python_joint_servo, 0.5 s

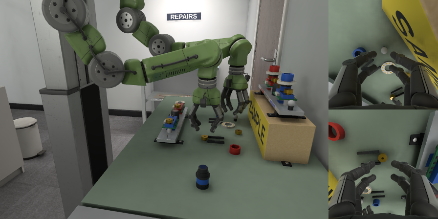R joints -25 -18 35 85 144 122 -13, 390 -22 48, 0 12 -99, -100 6 0, 36, tips 18 -26 147, 18 26 147, -18 26 147, -18 -26 146. L joints -6 -10 51 55 140 118 -75, 495 152 55, 0 0 -100, 75 -66 0, 30, tips 18 23 147, 18 -23 147, -18 -23 147, -18 23 146. Torso joints 813. Base. Camera 415 -778 366, -21 92 -33, 98 22 -2
right.servo_j([-0.437, -0.310, 0.614, 1.477, 2.516, 2.136, -0.220])
right.gripper.move(0.036)
right.move_thumb(0.018, -0.026, 0.147)
right.move_index(0.018, 0.026, 0.147)
right.move_middle(-0.018, 0.026, 0.147)
right.move_ring(-0.018, -0.026, 0.146)
left.servo_j([-0.112, -0.180, 0.899, 0.958, 2.448, 2.057, -1.304])
left.gripper.move(0.030)
left.move_thumb(0.018, 0.023, 0.147)
left.move_index(0.018, -0.023, 0.147)
left.move_middle(-0.018, -0.023, 0.147)
left.move_ring(-0.018, 0.023, 0.146)
torso.move(0.813)
base.move(0.000, 0.000, 0.000)

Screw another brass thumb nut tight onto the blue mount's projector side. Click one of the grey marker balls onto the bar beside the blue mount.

right.servo_j([-0.433, -0.307, 0.610, 1.474, 2.520, 2.129, -0.220])
right.move_middle(-0.018, 0.025, 0.147)
left.servo_j([-0.113, -0.174, 0.893, 0.954, 2.450, 2.052, -1.300])
left.move_thumb(0.018, 0.023, 0.146)
left.move_index(0.018, -0.023, 0.146)
left.move_middle(-0.018, -0.023, 0.146)
left.move_ring(-0.018, 0.023, 0.147)
